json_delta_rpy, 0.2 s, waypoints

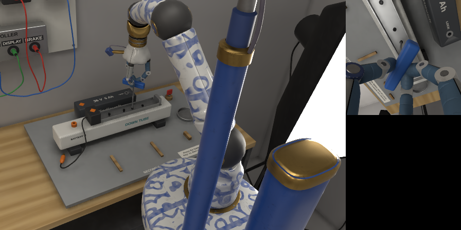R 541 11 1044, 1 0 -100, 61 -79 1, 9, tips 0 -18 145, 6 8 142, -4 8 141. Base. Camera -475 548 1797, 65 -46 -61, -50 -86 11

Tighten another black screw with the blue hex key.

{"arm": {"position": {"x": -2.1, "y": -0.1, "z": 0.7}, "rotation": {"roll": 0.0, "pitch": 0.0, "yaw": -24.5}, "grip": 0.25, "thumb": {"thumb_x": 0.0, "thumb_y": 36.4, "thumb_z": -25.9}, "index": {"index_x": -31.2, "index_y": -22.7, "index_z": -36.8}, "middle": {"middle_x": 29.9, "middle_y": -23.4, "middle_z": -34.6}}, "base": {"forward": -0.1, "left": 0.1, "turn_left": 0.0}}
